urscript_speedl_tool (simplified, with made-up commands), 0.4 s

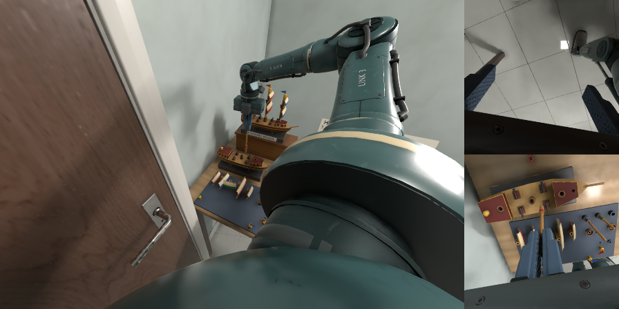R 65 346 573, 0 100 -1, 91 -1 -41, 5. L -315 549 -375, 0 100 -2, 66 1 75, 110. Base. Head -49 41. Camera 626, 0 66 75, 100 0 0

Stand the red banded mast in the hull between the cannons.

right: speedl(in_tool([0.020, -0.041, 0.033, 0.00, 0.00, 0.00]), a=5)
right: rq_move(255)
left: speedl(in_tool([0.000, 0.000, 0.000, 0.00, 0.00, 0.00]), a=5)
left: rq_move(0)
set_base([0.000, 0.000, 0.000])
set_head([0.00, 0.00])
